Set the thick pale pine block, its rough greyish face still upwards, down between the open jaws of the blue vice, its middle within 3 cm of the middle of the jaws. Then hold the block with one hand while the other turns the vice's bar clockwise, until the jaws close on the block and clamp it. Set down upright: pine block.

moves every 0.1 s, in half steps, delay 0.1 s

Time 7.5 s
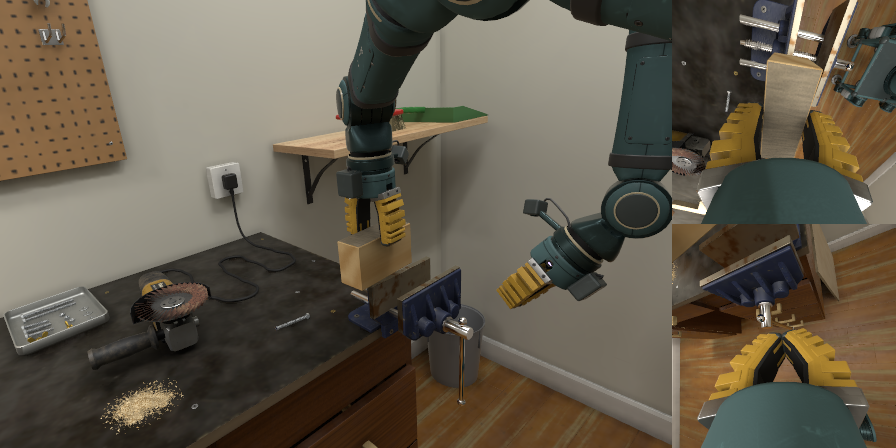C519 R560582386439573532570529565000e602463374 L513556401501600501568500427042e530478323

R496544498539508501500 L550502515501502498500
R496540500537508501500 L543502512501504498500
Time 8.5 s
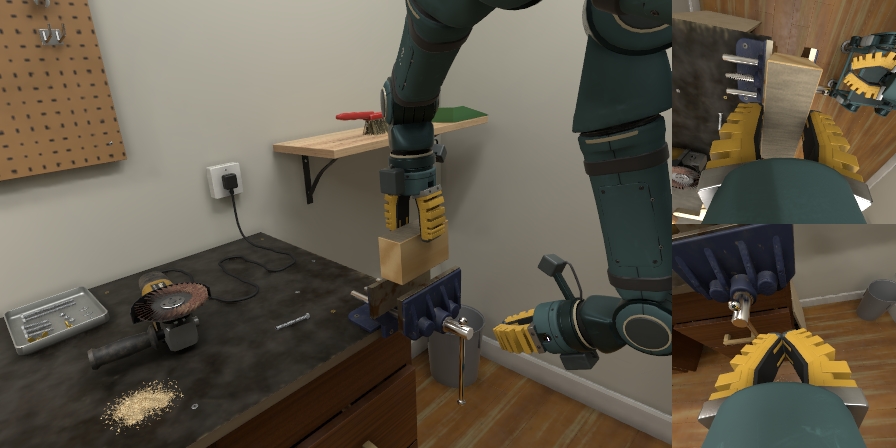C519 R560596386443550565575500566000e576488360 L528557405502600501566500425042e535476326

R500502500502500501500 L500500500
R497504503506500507500 L500508500
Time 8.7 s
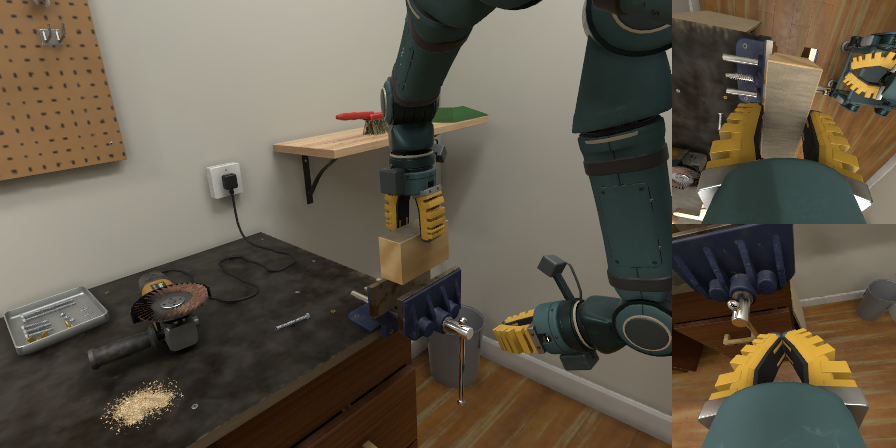C519 R560596386443550565575500566000e576488360 L528557405502600501566500425042e535476326

R494508504512500512500 L500518500499500502500
R492516508516500513500 L501532498
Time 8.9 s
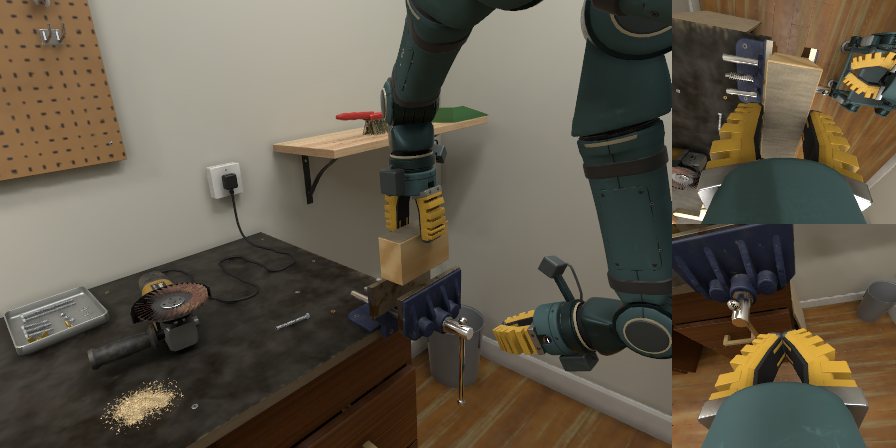C519 R559596386442548566575500566000e575490360 L528558405502600501566500425042e535477326

R490520509517500516500 L501540498
R488522512517500516500 L500548500
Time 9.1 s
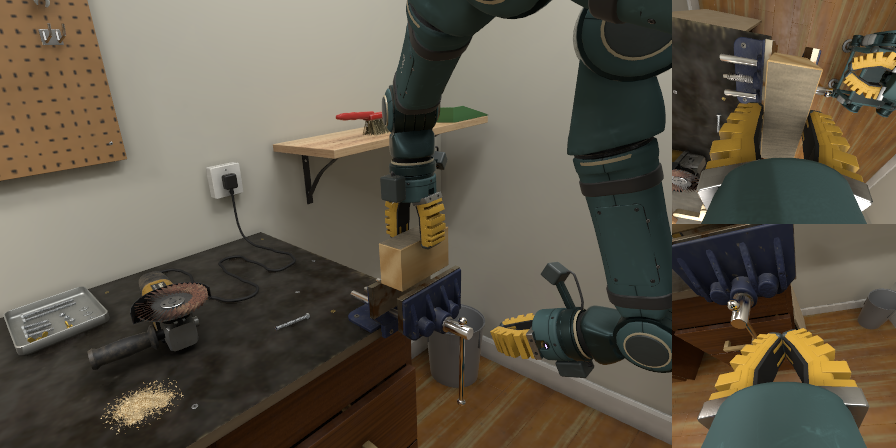C519 R559598387440541569575500566000e573495359 L528561405501600501566500425042e535478327

R488522512517500516500 L500552500
R489522510516502513500 L499544502
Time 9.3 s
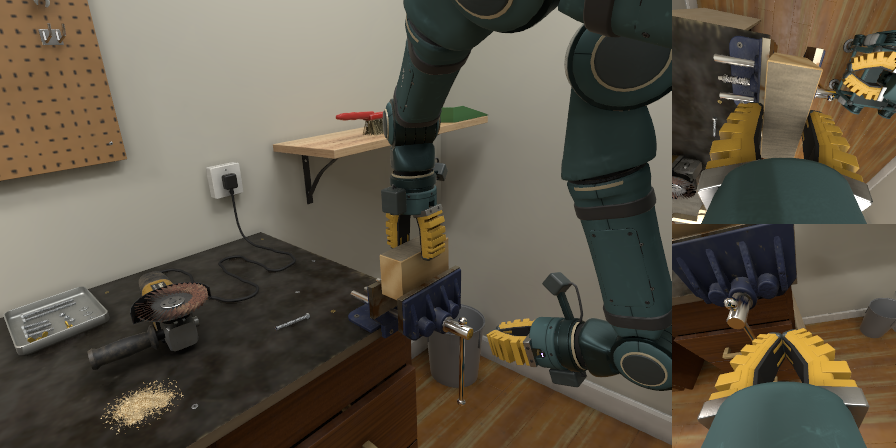C519 R557600388438533571575500566000e572501359 L528566405501600501566500425042e534481329

R491520507513502510500 L497532501
R493514506508500508500 L497520503
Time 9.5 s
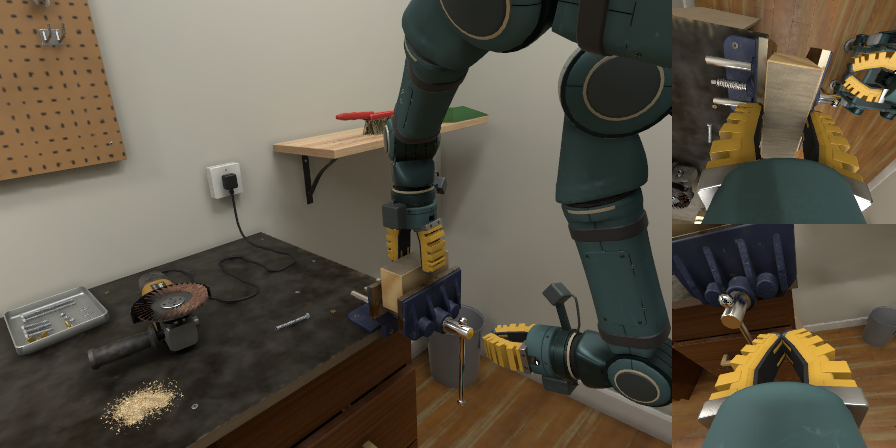C519 R556603390437525573575500566000e571508359 L528572405501600501566500425042e534483330

R496510505 L497512501500500500514
L499504502
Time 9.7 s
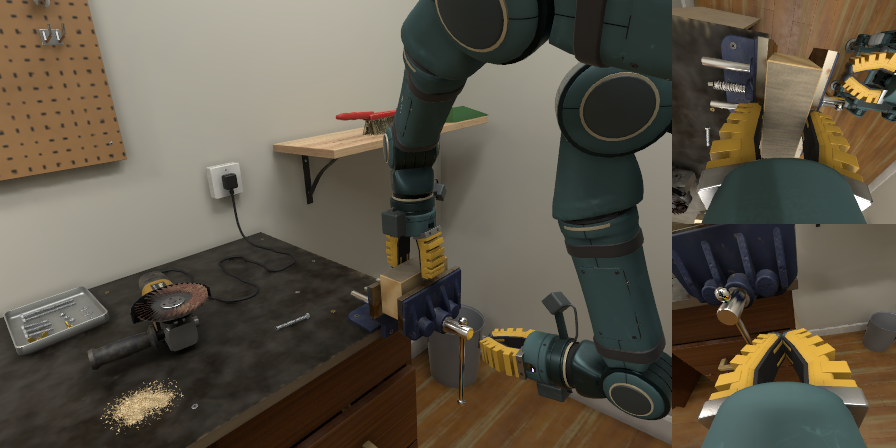C519 R555604390436521574576500565000e570511359 L527574405501600501566500425042e534485331

hold
hold
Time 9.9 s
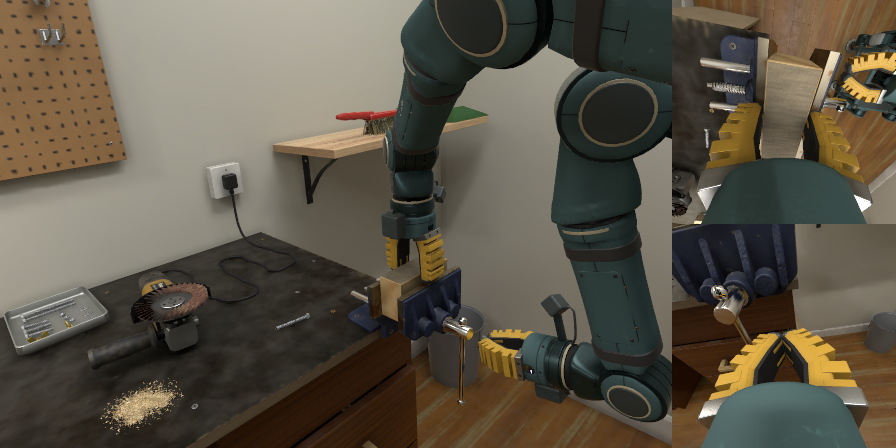C519 R555605390436521574575501566000e570512359 L527575405501600501566500425048e534486331

R499500502
hold
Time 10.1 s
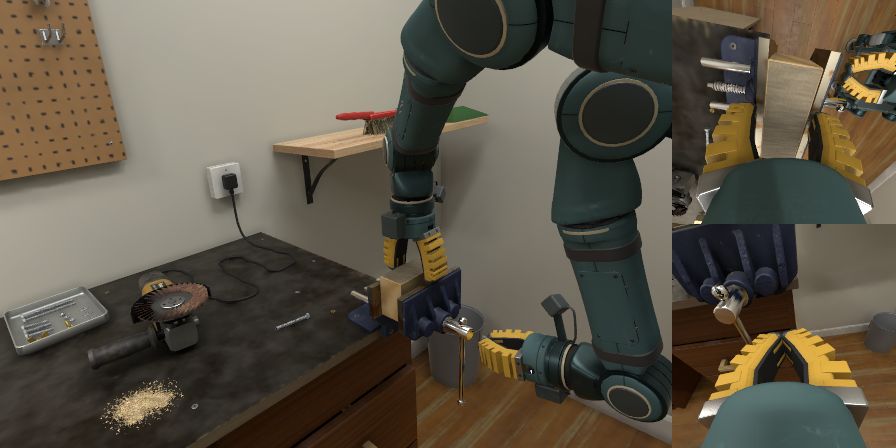C519 R555605390436521574575500566000e570512359 L527575405501600501566500425055e534486331

hold
hold
R493500506 L500500500499500502460
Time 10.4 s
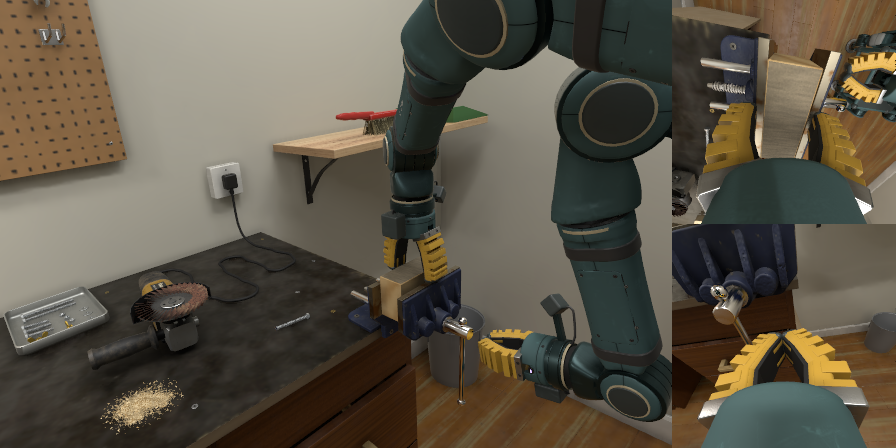C519 R555605391436521574575500566000e570512359 L527575405501600501566500425055e534486331

R488500512 L500500500499500502460
R483500519 L500500500499500502460
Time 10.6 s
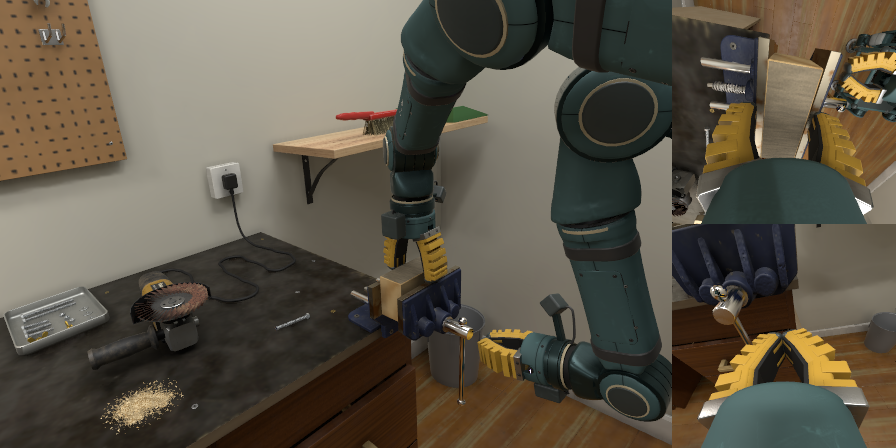C519 R554605391436521574575500566000e570512359 L527575405501600501566500425055e534486331

R482502521
R481502518
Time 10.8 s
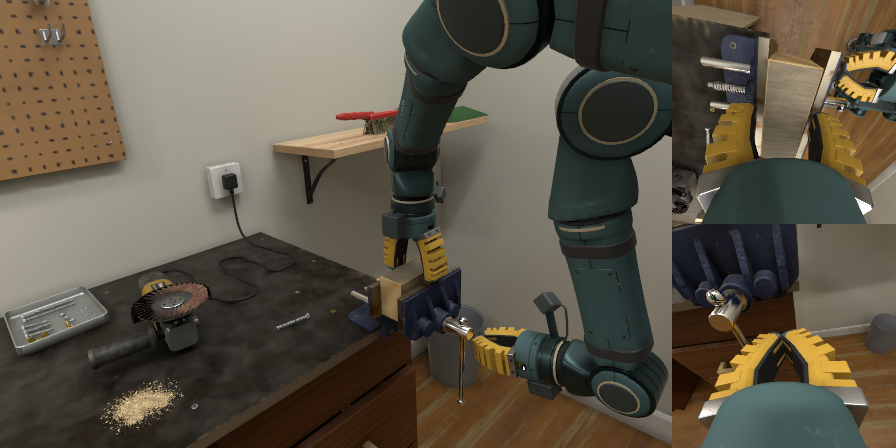C519 R553605393436521574575500566000e571512360 L527575405500600500566500425055e535486331

R482504512 L500500500500502500460
R478514499 L500502500500502500490
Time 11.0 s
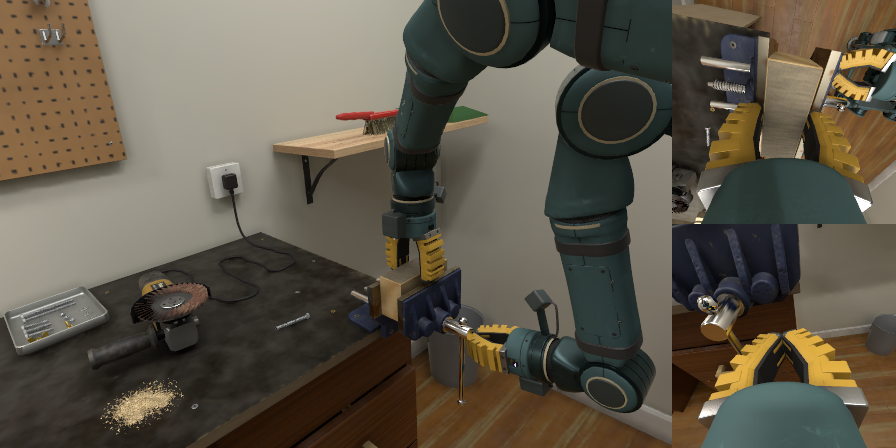C519 R551605395436521574576500566000e571511360 L527575405500600500566500425043e535485331

R474522484 L500502500498500499490
R466522472 L500502500498500499490
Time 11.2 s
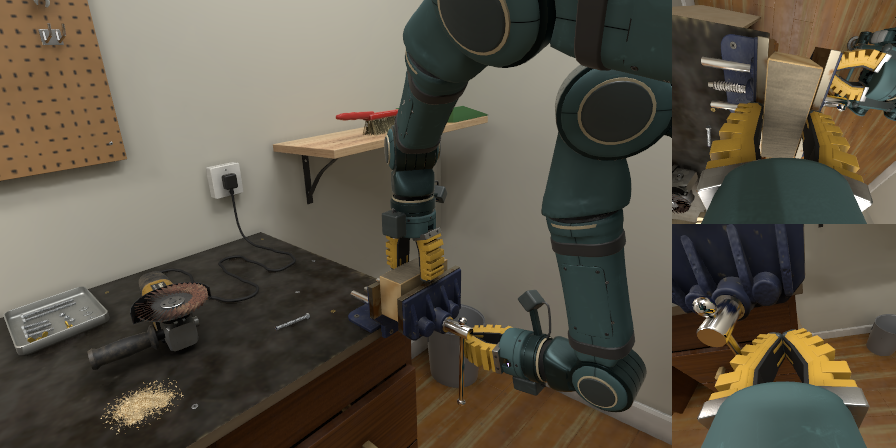C519 R548607395436521574575500566000e571512360 L527574405500600500565500424042e535485331

R456516461 L500502500500500500500
R442502453
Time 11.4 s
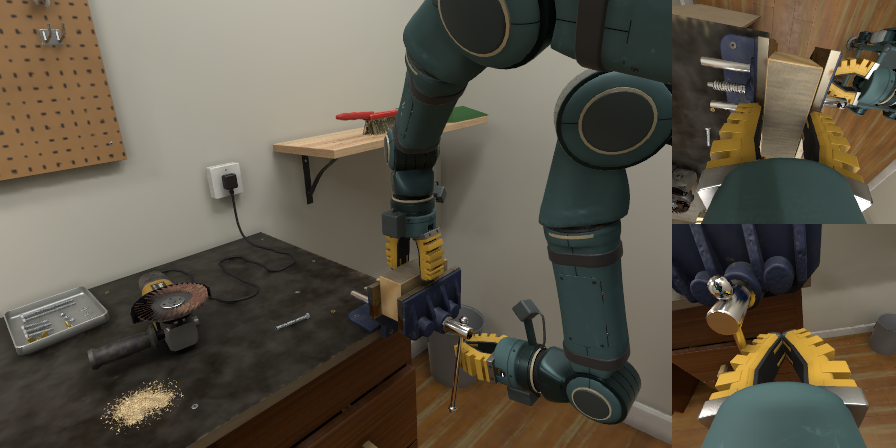C519 R545609393436521574575501566000e570514358 L527574405500600500565500424042e535486331

R435482448
R441452451
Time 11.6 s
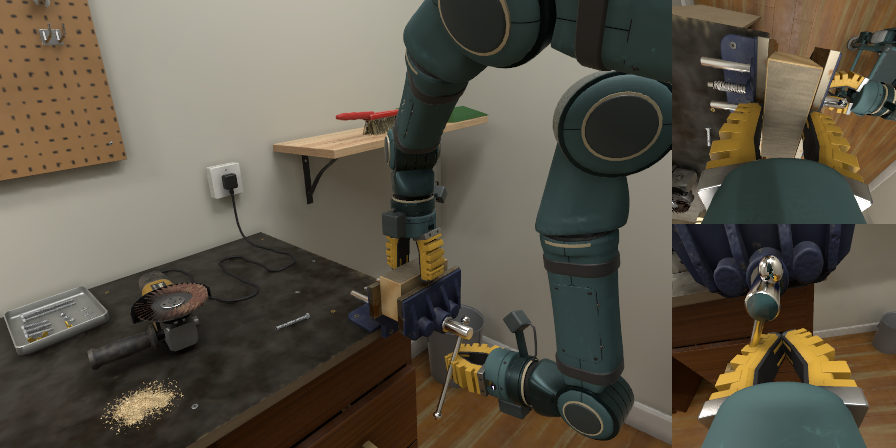C519 R540610388436521574575501566000e568515355 L527574405500600500565500424042e535485331

R449428461
R467422479
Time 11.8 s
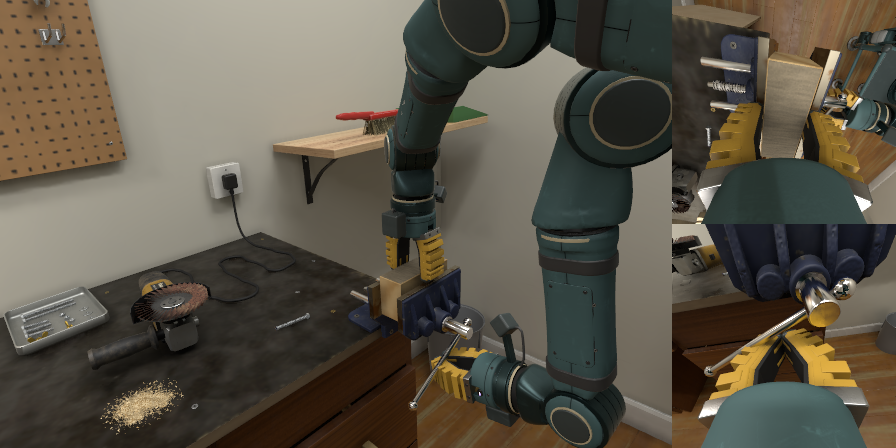C519 R534605383436521574576501565000e567511351 L527574405500600500565500424042e535485331

R491424496
R511420516
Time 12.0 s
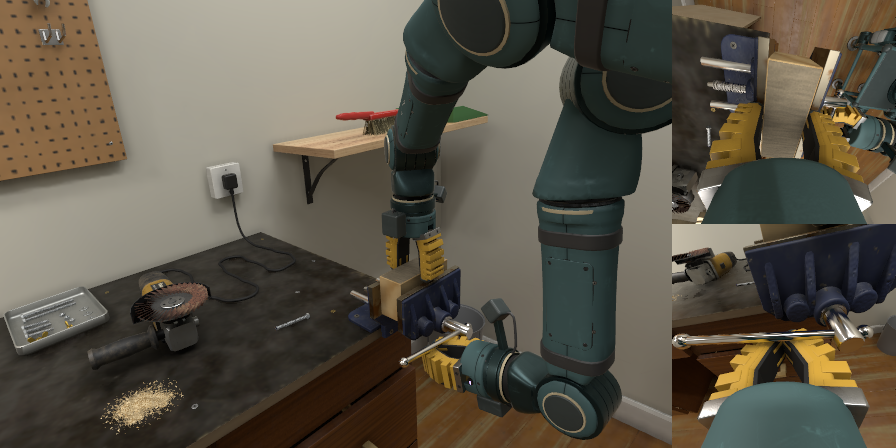C519 R530598380436521574576501566000e568503350 L527574405500600500565500424042e535485331

R530426530
R547442547
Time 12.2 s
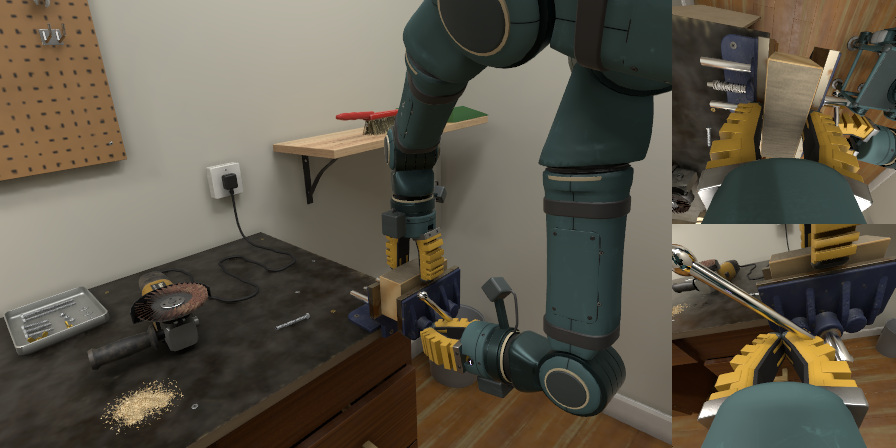C519 R531589381436521574575501566000e569495350 L527574405500600500565500424042e535485331

R559464556
R566490563
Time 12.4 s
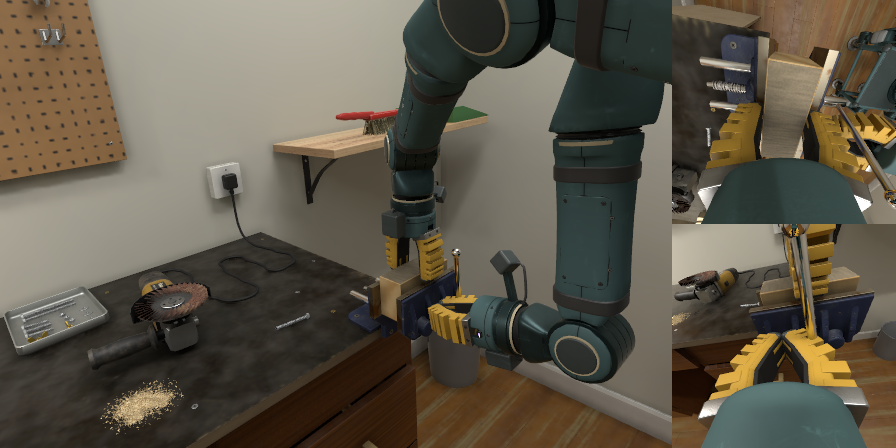C519 R535583384435521573575501566000e572488353 L527574405500600500565500424042e535485331

R566520559
R557550549
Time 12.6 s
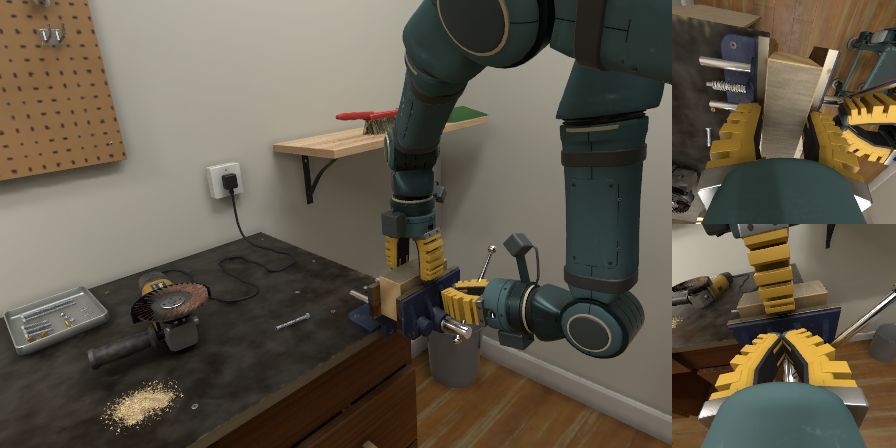C519 R542581391435521573575501566000e575487357 L527574405500600500565500424042e535485331

R545570537
R524578521
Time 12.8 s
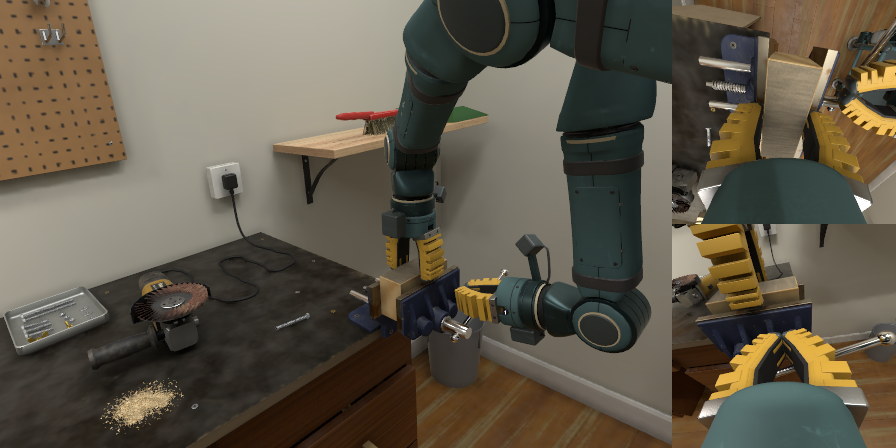C519 R548586397436521574575501566000e575491362 L527574405500600500565500424042e535485331

R505578504
R483576484
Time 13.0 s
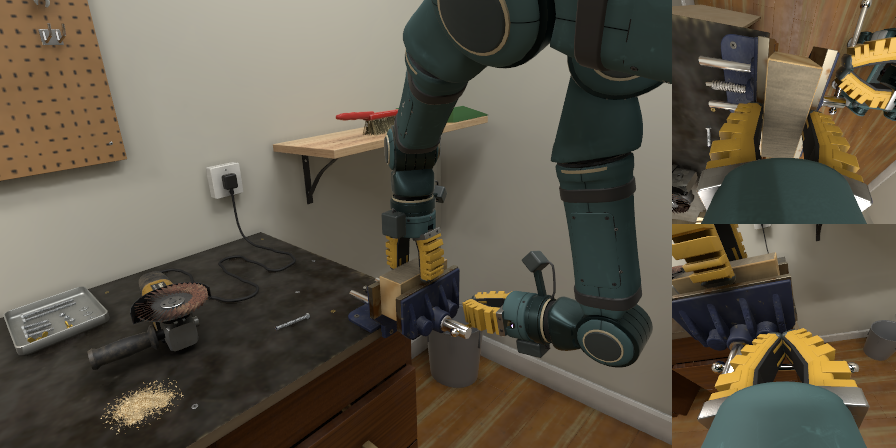C519 R551594399436521574575501566000e575500364 L527574405500600500565500424042e535485331

R468572469
R454554454
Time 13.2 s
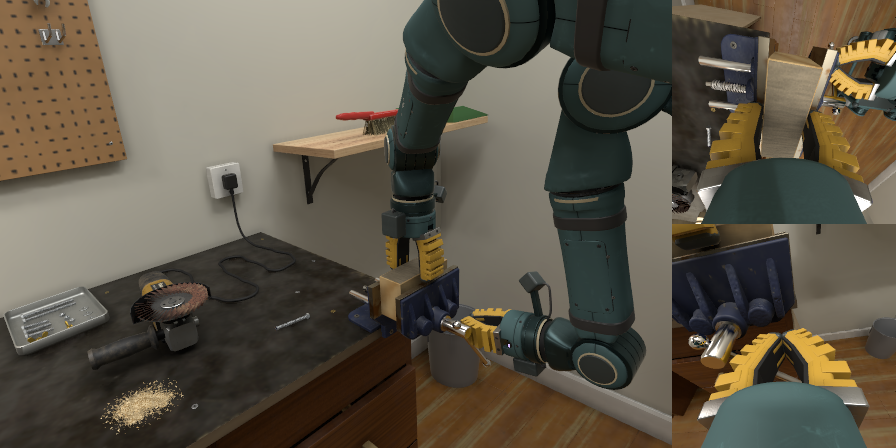C519 R549602398436520574575501566000e573508364 L527574405500600500565500424042e535485331

R440534446
R432504445501500498500
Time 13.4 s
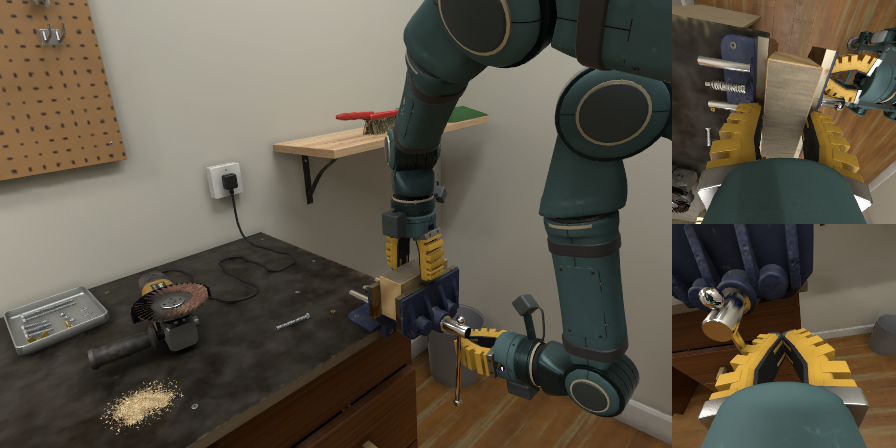C519 R545608394436520574576501566000e571514362 L527574405500600500565500424042e535485331

R433478447
R440448452
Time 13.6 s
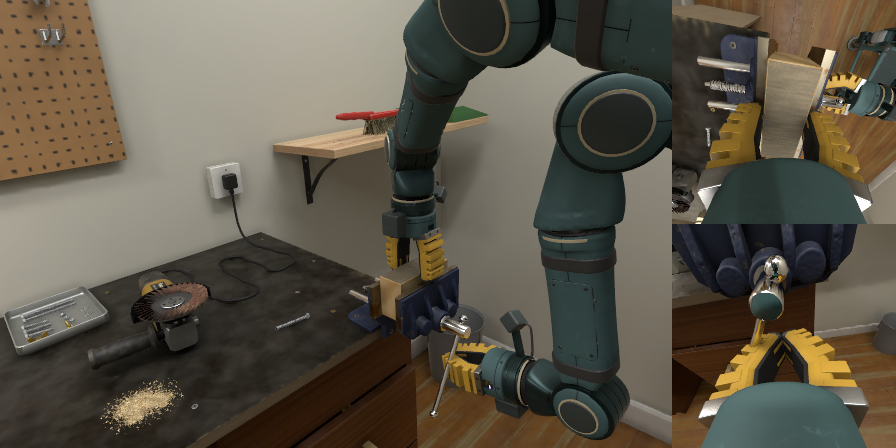C519 R539609388436521574576500566000e570515358 L527575405500600500565500424042e535485331

R452430464
R473420482
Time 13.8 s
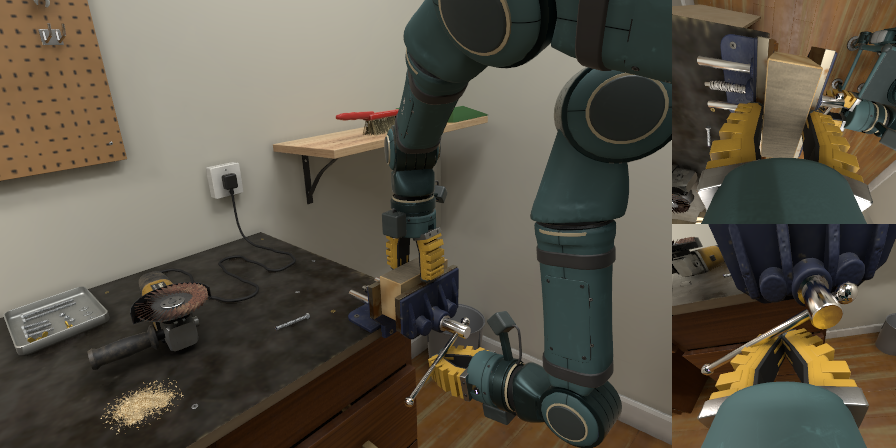C519 R533605383436521574575500566000e568510354 L527574405500600500565500424042e535485331

R496422500
R514420519
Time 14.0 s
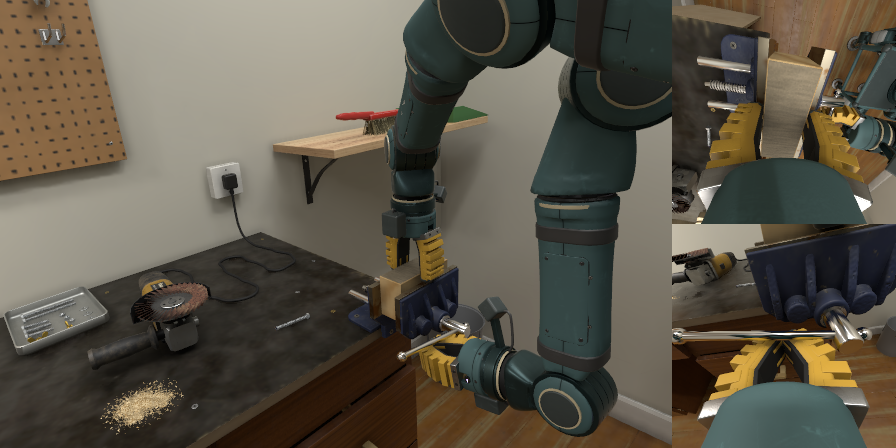C519 R530597380436521574575500566000e569503353 L527575405500600500565500424042e535485331

R531426533
R549444547
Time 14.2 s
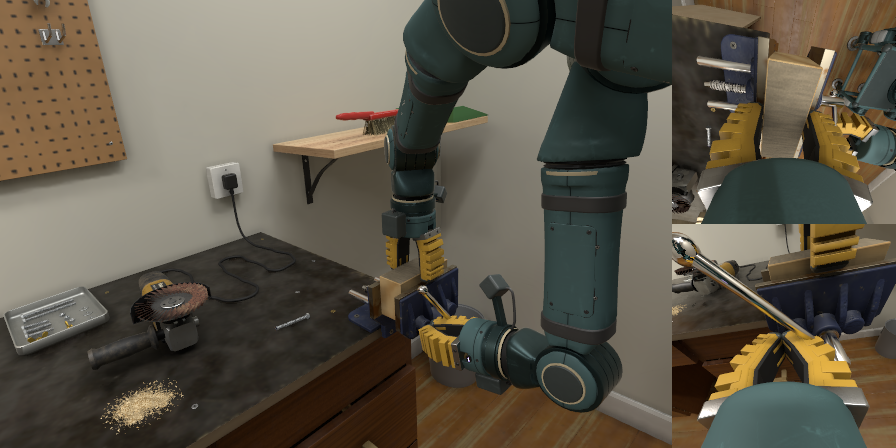C519 R531589382436521574575500566000e571495353 L527574405500600500565500424042e535485331

R561470557
R566496563
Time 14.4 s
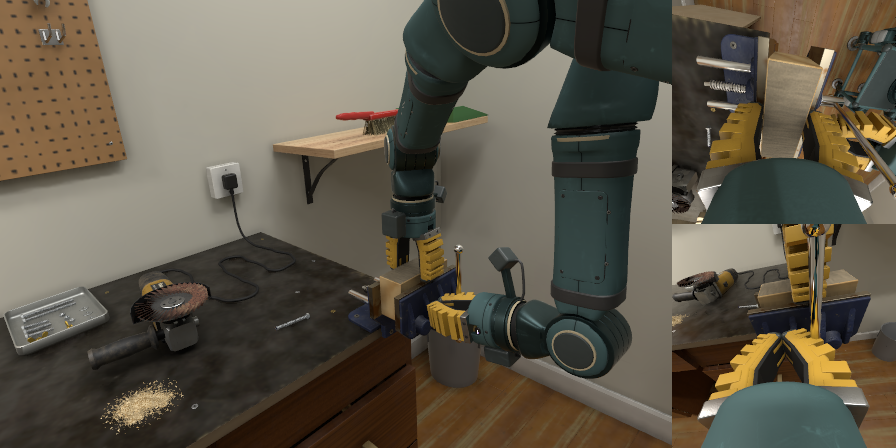C519 R535583386435521573575501566000e574488356 L527574405500600500565500424042e535485331

R562524557
R552548546
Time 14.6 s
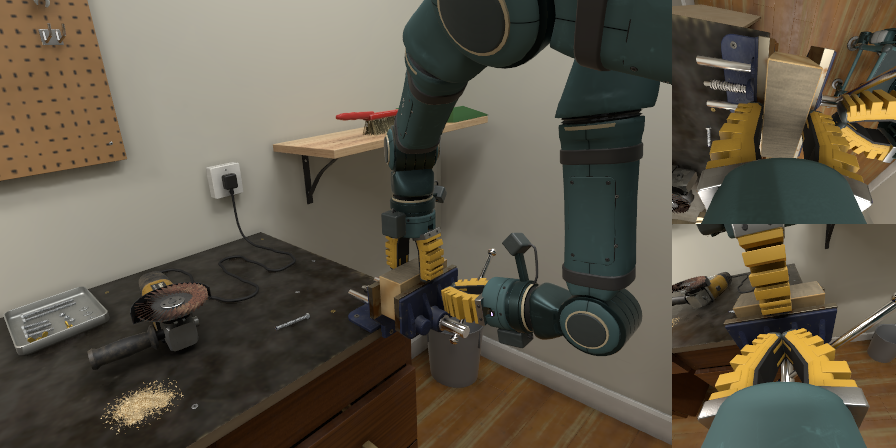C519 R542582392436521574575500566000e577487361 L527574405500600500566500424042e535485331

R540560534
R523554518
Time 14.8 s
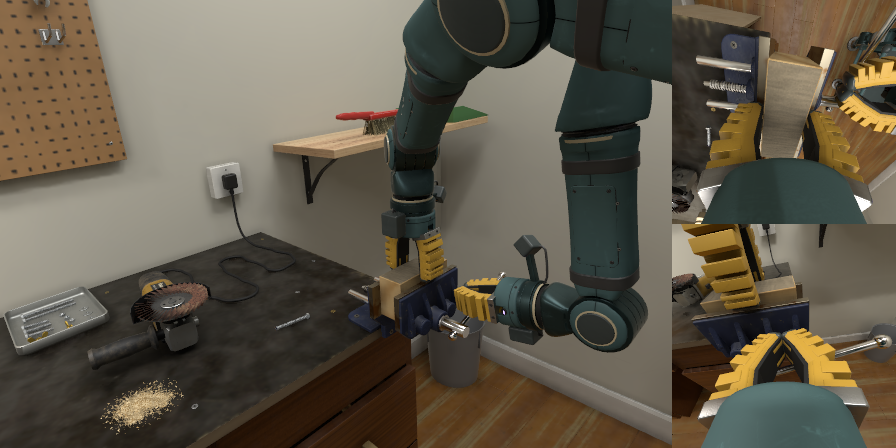C519 R548586398436521574575500566000e577492365 L527574405500600500566500425042e535485331

R511542509
R506534502
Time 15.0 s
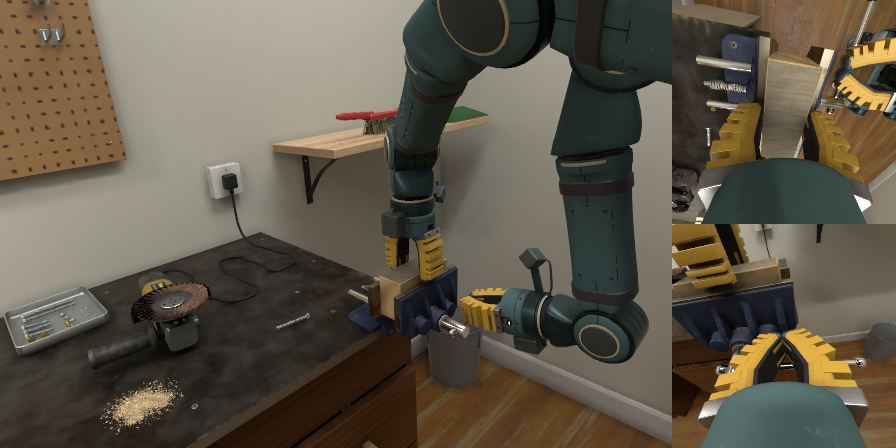C519 R550592400436520574575500566000e577498367 L527574405500600500566500425042e535485331

R503526499
hold
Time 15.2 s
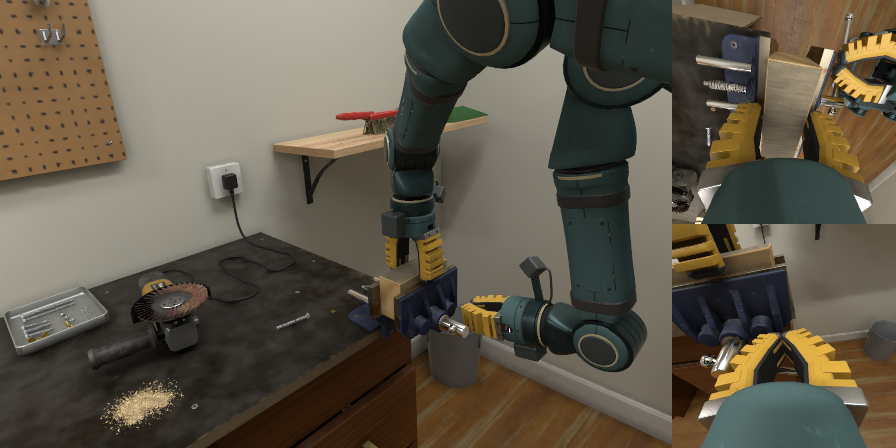C519 R551595401436520574576500566000e576501368 L527574405500600500566500425042e535485331

hold
R502504496
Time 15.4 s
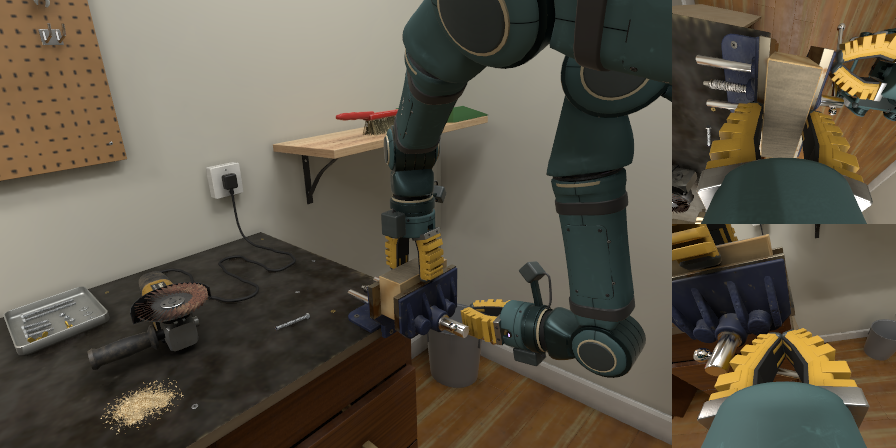C519 R551597401436520574576501565000e576503368 L527574405500600500566500425042e535485331

hold
R502502496
R504494495
